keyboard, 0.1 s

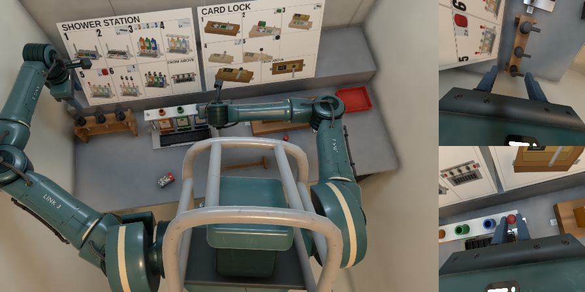R -23 942 500, -9 82 57, 99 1 15, 19. L -448 836 475, 1 100 1, 15 1 -99, 58. Base. Camera 1089, 0 94 35, 100 0 0

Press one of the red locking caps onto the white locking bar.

R> f1 x10
